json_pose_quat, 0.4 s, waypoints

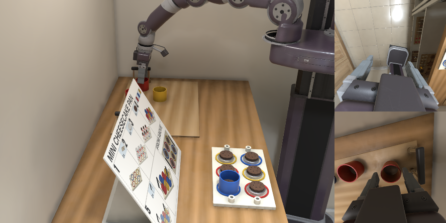R -8 -750 925, 3 -12 -99, -97 -23 0, 68. L 441 212 1094, 0 0 -100, 0 -100 0, 94. Base. Camera 1437 -150 1594, -84 -28 -47, -32 95 0
{"right": {"position": [-0.008, -0.750, 0.925], "rotation": [0.036, 0.782, -0.621, 0.048], "gripper": 0.068}, "left": {"position": [0.441, 0.212, 1.094], "rotation": [0.001, -1.000, 0.000, 0.001], "gripper": 0.094}, "base": [0.000, 0.000, 0.000]}

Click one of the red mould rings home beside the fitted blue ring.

{"right": {"position": [-0.008, -0.750, 0.906]}, "left": {"position": [0.441, 0.211, 1.094]}}
